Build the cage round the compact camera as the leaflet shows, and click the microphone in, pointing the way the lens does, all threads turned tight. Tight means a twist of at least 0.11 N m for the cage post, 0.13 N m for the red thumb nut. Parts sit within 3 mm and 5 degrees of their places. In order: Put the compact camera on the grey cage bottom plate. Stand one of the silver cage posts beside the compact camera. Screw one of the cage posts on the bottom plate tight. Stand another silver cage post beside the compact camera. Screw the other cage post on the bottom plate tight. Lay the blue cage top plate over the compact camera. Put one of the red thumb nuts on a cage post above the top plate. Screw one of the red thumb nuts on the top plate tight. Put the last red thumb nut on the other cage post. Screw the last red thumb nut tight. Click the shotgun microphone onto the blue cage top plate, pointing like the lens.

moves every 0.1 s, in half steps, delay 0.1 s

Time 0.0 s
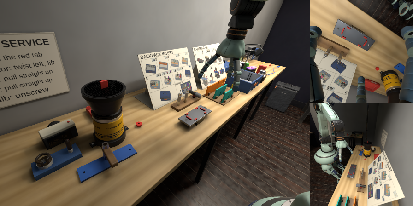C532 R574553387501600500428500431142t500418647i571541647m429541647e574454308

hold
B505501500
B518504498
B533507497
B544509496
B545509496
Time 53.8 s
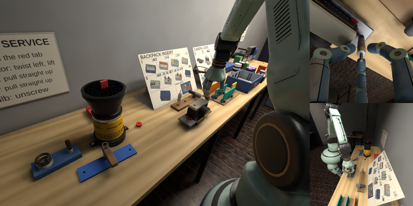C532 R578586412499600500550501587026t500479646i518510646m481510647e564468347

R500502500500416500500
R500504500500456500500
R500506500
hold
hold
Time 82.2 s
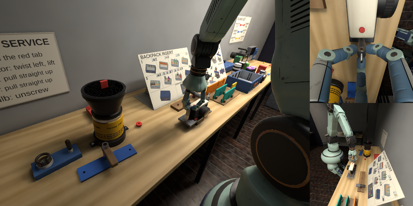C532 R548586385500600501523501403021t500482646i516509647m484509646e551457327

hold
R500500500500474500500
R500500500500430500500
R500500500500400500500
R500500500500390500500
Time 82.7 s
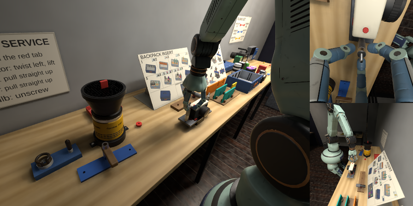C532 R548586385500600501554501416026t500479646i518510647m482510646e551457327

R500500500502388499500
R500500500502388499500
R500500500500386500500
R500500500500388500500
R500500500500388500500
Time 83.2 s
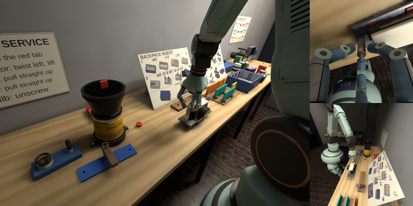C532 R548586385500600501600500505026t500479646i518511647m482510646e551457328

R500500500500390500500
R500500500500390500500
R500500500500390500500
R500500500500388500500
R501500502501388502500
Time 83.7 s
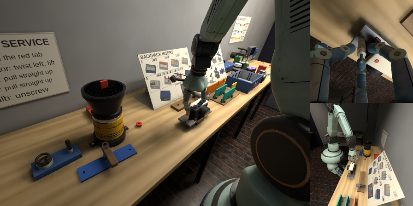C532 R548586384499600500546501589026t500479646i518511647m482510646e551457328

R501500502501388502500
R500500500502390499500
R500500500502388499500
R500500500500388500500
R500500500500388500500
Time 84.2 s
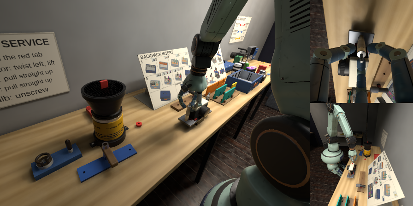C532 R548586384499600499446500584026t500479646i518511647m482510646e551457328

R500500500502390499500
R500500500502390499500
R500500500500390500500
R500500500500388500500
R500500500502388499500
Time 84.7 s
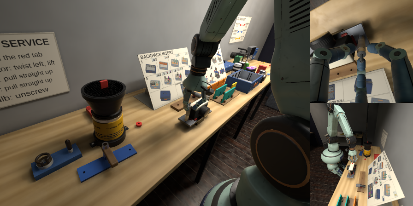C532 R548586384500600499400500495026t500479646i518511647m482510646e551458328

R499500498502388499500
R499500498500386500500
R500500500500390500500
R501500502502388499500
R500500500502412499500
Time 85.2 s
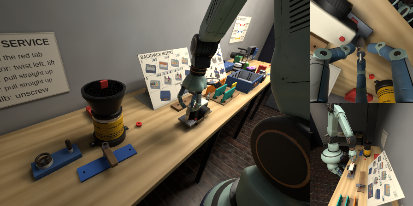C532 R548586384501600500453500412026t500479646i518511647m482510646e551457328

R499500498500456500500
R500500500
hold
hold
hold
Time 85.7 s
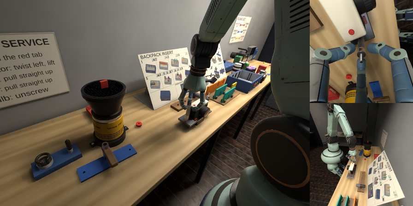C532 R548586384501600500481500402026t500479646i518511647m482510646e551457328

hold
R500504500
hold
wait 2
Rt500505500i495497500m504498500
hold
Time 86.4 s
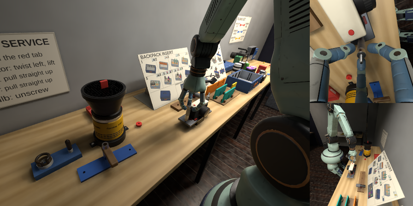C532 R548587384501600500481500402024t500480647i518510647m482510646e551458328

Rt500505500i495497500m504498500
Rt500505500i495497500m504498500
Rt500505500i495497500m504498500
Rt500500499i499500500m504497500
Rt500506497i491495495m507496496
Rt500517491i479488485m520488486
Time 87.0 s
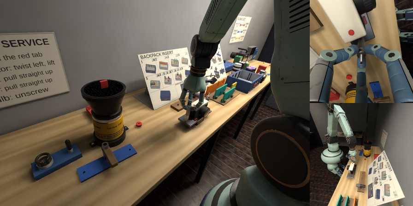C532 R548586384501600500481500402014t500485647i512507647m487507647e551458328

Rt500521489i474485481m524486482
Rt500520489
R500498500500524500500t500519489i476485482
R500498500500570500500
R500498500500600500500
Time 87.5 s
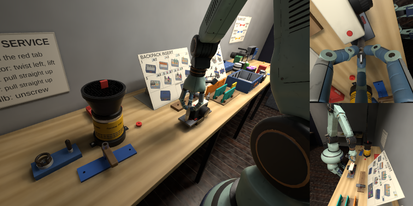C532 R548587385501600500459501409011t500487646i511507646m488507646e551458328

R500498500500610500500t500520488i474484481m524486482
R500498500498612501500t500523486i471483477m527484479
R500498500498612501500t500525484i469481473m530482475
R500498500500614500500t500526483i468481472m531481474
R500498500500612500500
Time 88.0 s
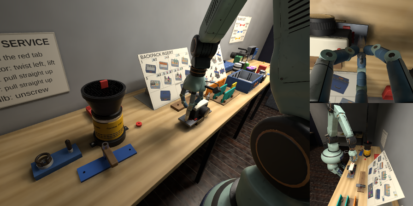C532 R548587384501600499400501490010t500487646i511507646m489507646e551458329

R500498500500610500500
R500498500498612501500
R500498500498614501500
R500498500500612500500
R500498500500612500500
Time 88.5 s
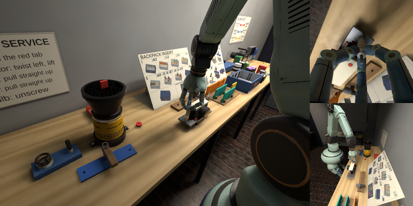C532 R548587384500600499441501581010t500487646i511507646m489507646e551458329

R500498500500612500500
R500498500498614501500
R500498500498610501500
R500498500500612500500
R500498500500612500500
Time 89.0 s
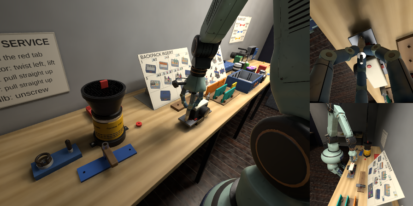C532 R548587384499600500541501591010t500487646i511506646m489507646e551458329

R500498500500610500500
R500496500500610500500
R500496500500612500500
R500498500500614500500
R500496500500614500500
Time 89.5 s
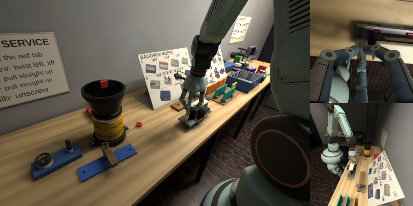C532 R548587385500600501599500510010t500487646i511506646m489507646e551458328

R500496500498610501500
R500496500500612500500
R500496500500612500500
R500496500500612500500
R500496500500612500500
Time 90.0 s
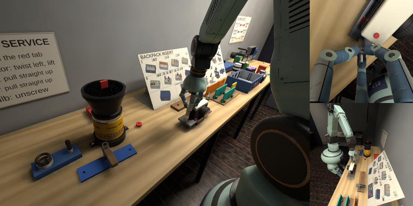C532 R548587385500600501559500419010t500487646i511506646m489507646e551458328

R500496500500586500500
R500496500500542500500
Rt500523485i470482475m527481476
Rt500518489i476485482m521485483
hold
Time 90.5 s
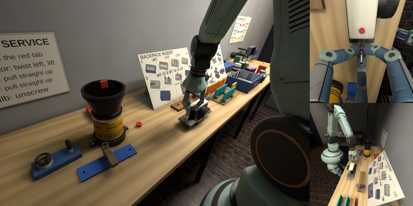C532 R548587385501600501523500403011t500487646i511506646m488507646e551458328

hold
Rt500514493i481489488m517488489
Rt500505498i493496497m506496497
Rt500499500i501500500m499500500
Rt500497500i503501500m497501500
Rt500495499i504502499m496502499
Rt500494500i506503499m495503500
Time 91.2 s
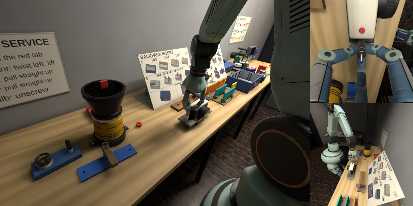C532 R548586385501600501523501403017t500483646i514508647m486508646e551457328

Rt500496500m496502500
Ri503502500
R500500500500492500500
R500500500500454500500
R500500500500412500500
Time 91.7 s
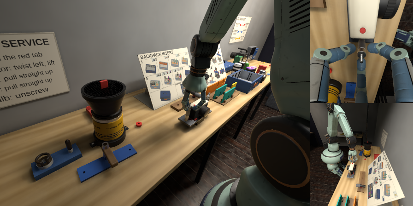C532 R548586385501600501537500407026t500479646i519511646m482510646e551457328

R502500499500392500500
R502500499500388500500
R500500500500388500500
R500500500500388500500
R500500500501388502500
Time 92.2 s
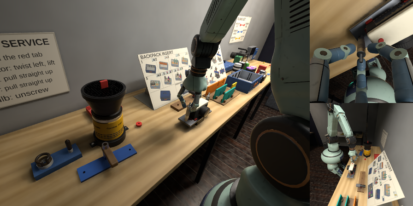C532 R548586385500600500599500484026t500479646i519511646m482510646e551457328

R500500500501388502500
R500500500502388499500
R500500500502388499500
R500500500500388500500
R500500500500388500500
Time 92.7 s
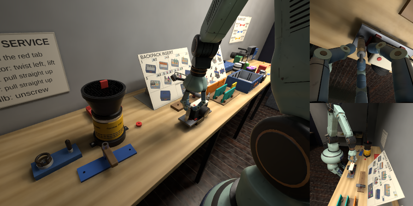C532 R548586384499600500564500577026t500479646i519511646m482510646e551457328

R500500500500388500500
R500500500500388500500
R500500500500388500500
R500500500500390500500
R498500501502388499500
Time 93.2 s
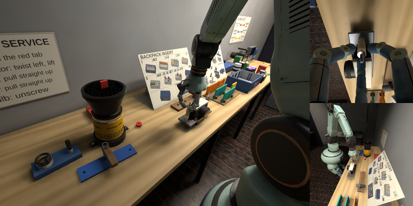C532 R548586384499600499465501594026t500479646i519511646m482510646e551458328

R498500501502388499500
R500500500500388500500
R500500500500388500500
R500500500500388500500
R500500500500390500500
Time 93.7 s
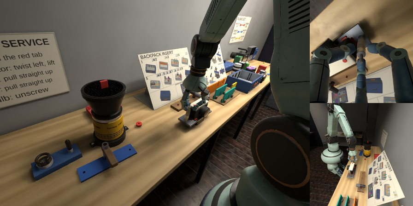C532 R548586384500600499401500516026t500479646i519511646m482510646e551458329

R500500500502388499500
R500500500502388499500
R500500500500388500500
R500500500500390500500
R500500500501390502500
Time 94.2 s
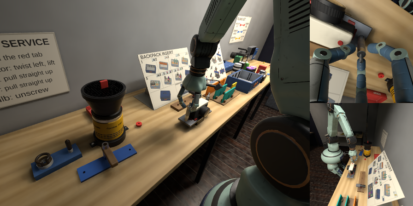C532 R548587385501600500436500423026t500479646i519511646m482510646e551458328

R500500500501396502500
R500500500502434499500
hold
R500500500500496500500
hold
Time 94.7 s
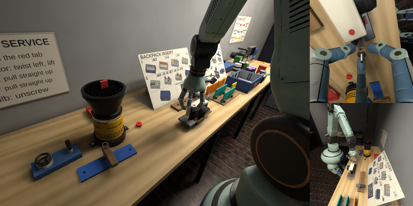C532 R547586385501600501482501402026t500479646i519511646m482510646e551457328

hold
Rt500504500i496498500m504498500
hold
Rt500504500
Rt500504500i496498500m504498500
Rt500504500i496498500m504498500
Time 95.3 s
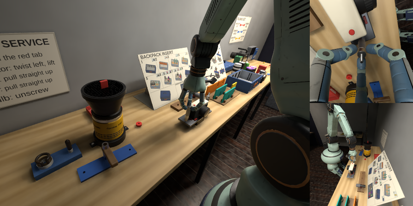C532 R548587385501600500481501402018t500484646i515509646m485509646e551458328

Rt500504500i496498500m504498500
Rt500501500i499499500m501499500
Rt500510495i486492492m514492492
Rt500520488i474485481m526485481
Rt500527482i468481472m532481472
R500500500500508500500t500526483i469482473
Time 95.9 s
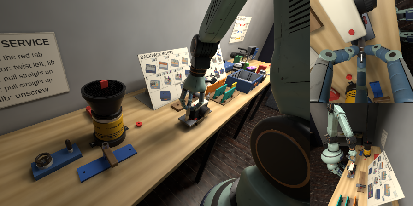C532 R548587385501600500481501402010t500487646i512507646m489507646e551458328

R500498500500546500500i469482474m531482474
R500498500500588500500t500525484m530482474
R500498500498608501500
R500498500498610501500
R500498500500612500500
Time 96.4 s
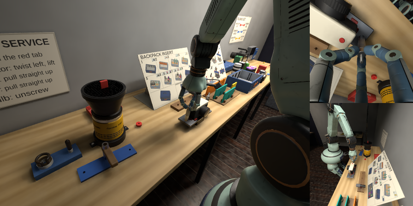C532 R548587385500600500419500441010t500487646i512507646m489507646e551458328

R500498500500612500500
R500498500498612501500
R500498500498612501500
R500498500498614501500
R500498500500612500500
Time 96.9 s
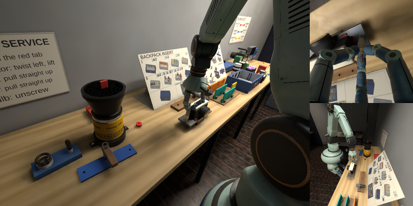C532 R548587385500600499409500541010t500487646i512507646m489507646e551458329

R500498500500612500500
R500498500498612501500
R500498500498612501500
R498498501498612501500
R498498501500614500500
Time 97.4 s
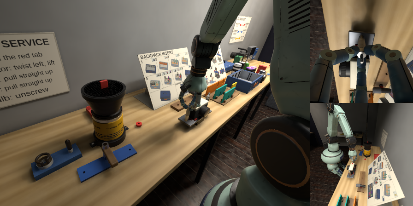C532 R548587384499600499489501599010t500487646i512507646m489507646e551458329

R500498500500612500500
R500498500500610500500
R500498500500612500500
R500498500500612500500
R500498500500612500500
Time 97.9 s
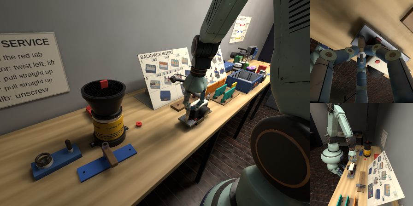C532 R548587384500600500581500559010t500487646i512507646m489507646e551458328

R500496500500612500500
R500496500500612500500
R500498500500612500500
R500496500500612500500
R500496500500612500500
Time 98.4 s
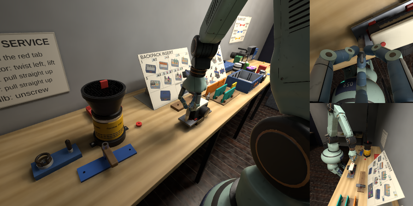C532 R547587384500600501592500460010t500487646i512507646m489507646e551458328

R500496500500612500500
R500496500500612500500
R500496500500604500500
R500496500500564500500
R502496499500524500500
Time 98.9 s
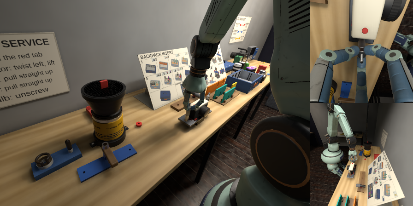C532 R547587385501600501525500403010t500487646i512507646m489507646e551458328

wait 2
Rt500519488i476486482m524485482
Rt500507496i491495495m509494495
Rt500499500i501500500m499500500
Rt500497500i503502500m498502500
R500498500t500496500i504503500m496503500
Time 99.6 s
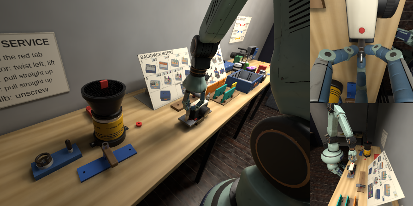C532 R548587384501600501523500403015t500484646i514508646m487508646e551457328

Rt500495500i505503500m495503500
hold
hold
R500500500500494500500
R500500500500458500500
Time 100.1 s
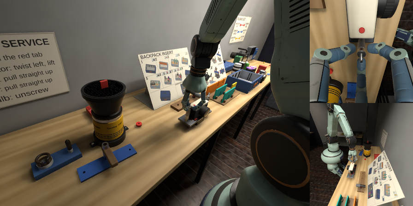C532 R548587384501600501525500403026t500480646i518511646m482510646e551457328

R500500500500418500500
R500500500500398500500
R500500500500396500500
R500500500500396500500
R500500500501396502500
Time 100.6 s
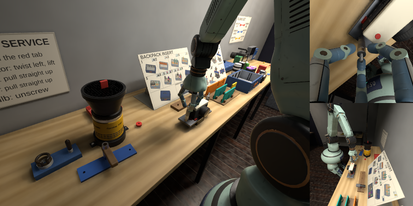C532 R548587384500600500590500457026t500480646i518511646m482511646e551457328

R500500500501396502500
R500500500502396499500
R500500500502396499500
R500500500500396500500
R500500500500398500500
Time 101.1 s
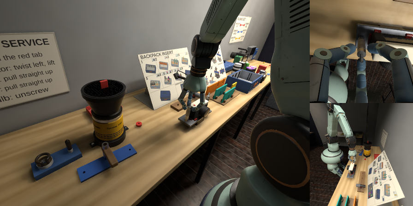C532 R547587384499600501586500552026t500480646i518511646m482511646e551457328

R500500500500398500500
R500500500500396500500
R501500502500396500500
R501500502500396500500
R500500500500396500500
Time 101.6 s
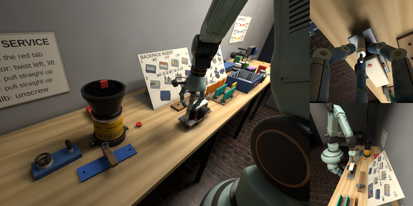C532 R548587385499600499506501600026t500480646i518511646m482511646e551458328

R500500500500396500500
R500500500502404499500
R500504500502440499500
R500506500500478500500
hold
